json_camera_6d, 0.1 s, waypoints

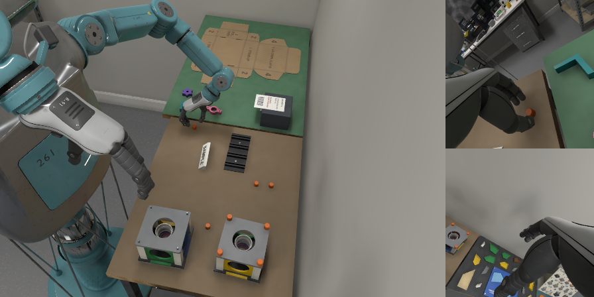R -159 32 498, -3 65 76, 92 31 -23, 96, tips 15 -12 123, 21 106 124, 4 106 125. L -108 -105 1342, -3 65 76, 98 -15 16, 34, tips 15 -22 124, 21 -71 125, 4 -71 125. Base. Camera 997, 3 -65 -76
{"right": {"position": [-0.159, 0.032, 0.498], "rotation": [0.384, -0.696, 0.606, 0.923, 0.311, -0.227], "gripper": 0.096, "thumb": [0.015, -0.012, 0.123], "index": [0.021, 0.106, 0.124], "middle": [0.004, 0.106, 0.125]}, "left": {"position": [-0.108, -0.105, 1.342], "rotation": [-0.218, -0.749, 0.626, 0.976, -0.149, 0.161], "gripper": 0.034, "thumb": [0.015, -0.022, 0.124], "index": [0.021, -0.071, 0.125], "middle": [0.004, -0.071, 0.125]}, "base": [0.000, 0.000, 0.000]}

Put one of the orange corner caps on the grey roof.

{"right": {"position": [-0.159, 0.032, 0.499], "rotation": [0.385, -0.696, 0.606, 0.922, 0.312, -0.227], "gripper": 0.096, "thumb": [0.015, -0.012, 0.123], "index": [0.021, 0.106, 0.124], "middle": [0.004, 0.106, 0.125]}, "left": {"position": [-0.108, -0.091, 1.357], "rotation": [-0.218, -0.751, 0.624, 0.975, -0.144, 0.167], "gripper": 0.019, "thumb": [0.015, -0.029, 0.124], "index": [0.021, -0.062, 0.126], "middle": [0.004, -0.063, 0.125]}, "base": [0.000, 0.000, 0.000]}
